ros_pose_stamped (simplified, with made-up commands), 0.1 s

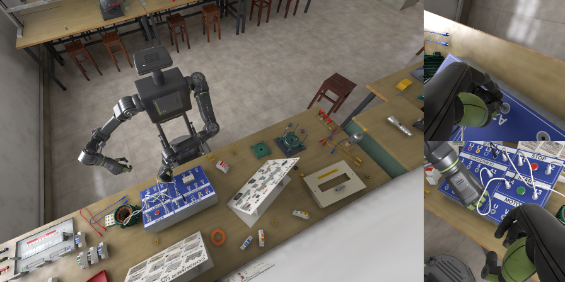R 296 -350 992, -27 55 -79, 95 29 -12, 12, tips 17 28 107, 17 66 108, 7 44 74, -10 40 66, -21 39 59. L 428 -165 865, 42 18 -89, 35 87 35, 0, tips 15 -48 122, 23 -64 126, 3 -50 124, -12 -51 122, -28 -53 109. Base. Camera 942 -69 2018, -48 18 -86, 43 90 -4
right_pose: {position: {x: 0.2960, y: -0.3499, z: 0.9923}, orientation: {x: -0.577, y: -0.749, z: -0.144, w: 0.290}}
right_gripper: {position: 0.0118}
right_thumb: {thumb_x: 0.0173, thumb_y: 0.0280, thumb_z: 0.1067}
right_index: {index_x: 0.0173, index_y: 0.0661, index_z: 0.1077}
right_middle: {middle_x: 0.0065, middle_y: 0.0436, middle_z: 0.0743}
right_ring: {ring_x: -0.0098, ring_y: 0.0400, ring_z: 0.0658}
right_little: {little_x: -0.0213, little_y: 0.0392, little_z: 0.0594}
left_pose: {position: {x: 0.4281, y: -0.1652, z: 0.8651}, orientation: {x: 0.214, y: 0.948, z: 0.139, w: 0.193}}
left_gripper: {position: 0.0000}
left_thumb: {thumb_x: 0.0149, thumb_y: -0.0483, thumb_z: 0.1217}
left_index: {index_x: 0.0229, index_y: -0.0641, index_z: 0.1258}
left_middle: {middle_x: 0.0035, middle_y: -0.0503, middle_z: 0.1243}
left_ring: {ring_x: -0.0124, ring_y: -0.0510, ring_z: 0.1219}
left_little: {little_x: -0.0278, little_y: -0.0530, little_z: 0.1090}
base: {forward: 0.0000, left: 0.0000, turn_left: 0.000}

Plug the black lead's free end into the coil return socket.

right_pose: {position: {x: 0.2964, y: -0.3501, z: 0.9919}, orientation: {x: -0.578, y: -0.749, z: -0.144, w: 0.291}}
right_gripper: {position: 0.0122}
right_index: {index_x: 0.0172, index_y: 0.0662, index_z: 0.1076}
right_middle: {middle_x: 0.0065, middle_y: 0.0436, middle_z: 0.0745}
right_ring: {ring_x: -0.0099, ring_y: 0.0401, ring_z: 0.0654}
right_little: {little_x: -0.0209, little_y: 0.0389, little_z: 0.0591}
left_pose: {position: {x: 0.4319, y: -0.1649, z: 0.8560}, orientation: {x: 0.195, y: 0.939, z: 0.196, w: 0.202}}
left_thumb: {thumb_x: 0.0170, thumb_y: -0.0619, thumb_z: 0.1157}
left_index: {index_x: 0.0207, index_y: -0.0502, index_z: 0.1216}
left_middle: {middle_x: 0.0042, middle_y: -0.0468, middle_z: 0.1228}
base: {forward: 0.0000, left: 0.0001, turn_left: 0.000}
